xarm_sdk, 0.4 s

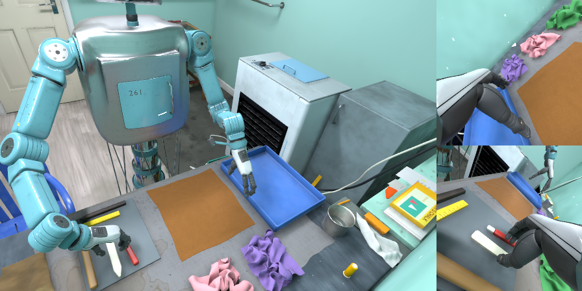R 481 -269 54, 0 0 -100, 5 100 0, 38, tips 15 21 124, 21 74 125, 4 73 125. L 494 195 129, 0 0 -100, -100 0 0, 96, tips 15 12 123, 21 -106 124, 4 -106 125. Base. Camera 945 -253 814, -62 46 -64, 53 84 9
right.set_servo_cartesian([481.5, -268.7, 54.5, 179.9, -0.3, 177.2])
right.set_gripper_position(334)
right.move_thumb(14.8, 20.7, 124.2)
right.move_index(21.1, 73.6, 125.0)
right.move_middle(4.2, 73.4, 125.1)
left.set_servo_cartesian([494.2, 194.9, 128.5, 180.0, 0.0, -90.0])
left.set_gripper_position(850)
left.move_thumb(15.1, 12.0, 123.1)
left.move_index(21.2, -105.7, 124.2)
left.move_middle(4.1, -106.2, 125.3)
base.move(0.0, 0.0, 0.0)

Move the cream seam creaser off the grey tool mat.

right.set_servo_cartesian([481.9, -268.2, 47.2, 180.1, -0.2, 179.6])
right.set_gripper_position(337)
right.move_thumb(14.9, 20.4, 124.3)
right.move_index(21.1, 73.7, 124.9)
right.move_middle(4.2, 73.7, 125.7)
left.set_servo_cartesian([494.1, 194.8, 128.6, 180.0, 0.0, -90.0])
base.move(-0.2, 0.0, 0.0)
